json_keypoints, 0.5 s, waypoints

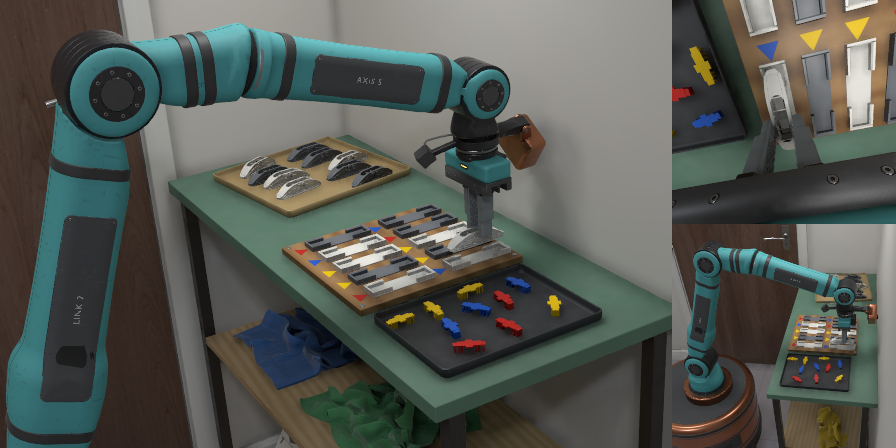R 777 -8 66, 0 0 -100, -5 100 0, 20. Camera -30 -1305 761, 36 84 -40, 90 -43 -9
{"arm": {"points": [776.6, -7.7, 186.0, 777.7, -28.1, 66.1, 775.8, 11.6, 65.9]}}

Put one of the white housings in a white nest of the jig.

{"arm": {"points": [777.1, -8.0, 163.4, 777.7, -18.7, 43.4, 776.7, 1.7, 43.3]}}
